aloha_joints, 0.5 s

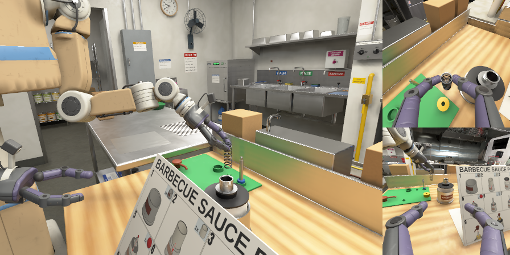R joints 1 -5 -39 77 -21 -4 83, 337 152 203, 47 86 -20, 88 -48 0, 75, tips 0 -46 146, 0 45 146. L joints 9 -12 47 107 -2 -59 70, 412 530 204, 63 38 -68, 51 -86 -1, 18, tips 0 19 146, 0 -17 146. Torso joints 745. Camera 806 59 436, -73 63 -28, 66 75 -5
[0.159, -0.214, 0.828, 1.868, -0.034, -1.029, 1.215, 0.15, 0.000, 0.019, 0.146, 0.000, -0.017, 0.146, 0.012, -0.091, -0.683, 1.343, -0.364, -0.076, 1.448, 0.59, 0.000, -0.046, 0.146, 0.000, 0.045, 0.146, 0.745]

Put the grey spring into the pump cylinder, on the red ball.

[0.196, -0.200, 0.542, 1.908, 0.127, -1.161, 1.131, 0.03, 0.000, 0.007, 0.141, 0.000, 0.002, 0.138, 0.011, -0.091, -0.683, 1.344, -0.363, -0.077, 1.448, 0.59, 0.000, -0.046, 0.146, 0.000, 0.045, 0.146, 0.745]
